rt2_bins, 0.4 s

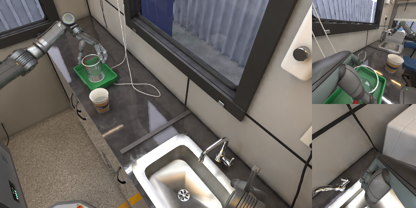R 747 -386 123, 26 68 -69, 56 -69 -47, 0, tips 25 52 96, 21 56 148, 7 52 88, -12 48 79, -26 46 71. L 614 527 125, -34 -54 -77, -79 61 -8, 114, tips 18 10 147, 25 -125 148, 5 -124 149, -15 -125 145, -33 -122 123. Camera 351 -480 907, 36 54 -76, 82 -58 -2

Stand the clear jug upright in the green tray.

0 128 128 128 128 128 128 255 128 128 128 128 128 128 128 128 128 128 128 128 128 128 128 103 158 173 128 128 128 0 128 130 128 128 131 129 128 128 128 128 128 128 128 128 128
